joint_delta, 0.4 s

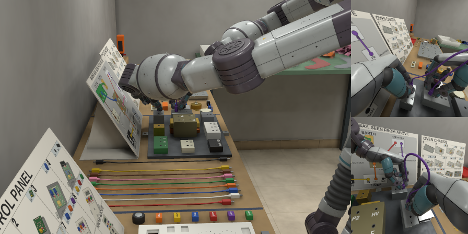R joints 27 72 -47 120 19 -52 101, 575 -361 83, 22 31 -93, 86 -51 4, 0, tips 21 46 152, 24 73 154, 9 55 80. L joints 73 -4 -84 46 117 -50 -21, 659 -348 84, -54 -32 -78, -50 87 -2, 0, tips 22 -44 153, 25 -71 155, 9 -56 78. Torso joints 560. Base. Camera 654 1178 582, -4 -94 -34, -100 5 0

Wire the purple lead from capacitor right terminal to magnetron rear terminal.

R499499499500500500500513t500489501i499509501m500499511 L499501500501500500500502t500502500i500498500m500500500 B500500500
